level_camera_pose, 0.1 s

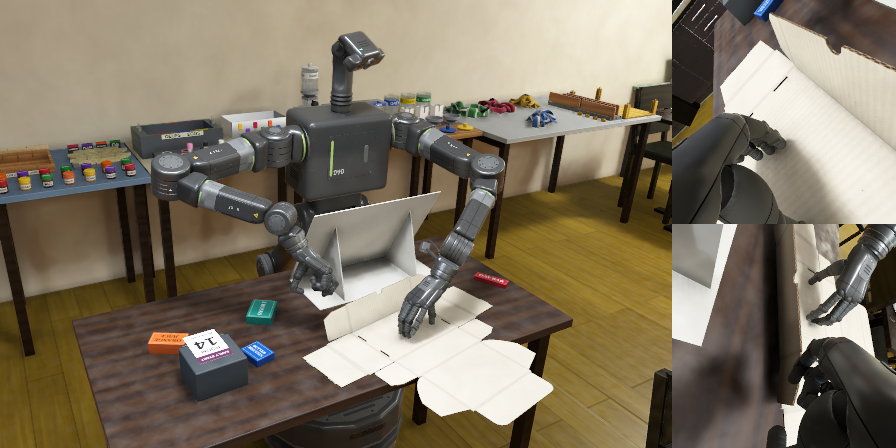R -40 792 1347, -11 96 -26, 99 14 9, 28, tips 16 17 107, 16 76 107, 6 44 75, -10 40 67, -21 39 60. L 235 868 1349, 3 100 -5, 85 0 53, 82, tips 15 0 125, 20 -96 126, 4 -98 125, -12 -99 122, -28 -99 105. Base. Camera 885, 1 40 92, 100 -3 0
R490698587489596474599514509028t500500500i500500500m500500500r500500500l500500500 L559717587503600495585500553082t500500500i500500500m500500500r500500500l500500500 B500500500

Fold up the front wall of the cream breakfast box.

R490698588489596475599514508028t501500500 L559722589505600497585497553085t499503500i501500500m501500500l501500500
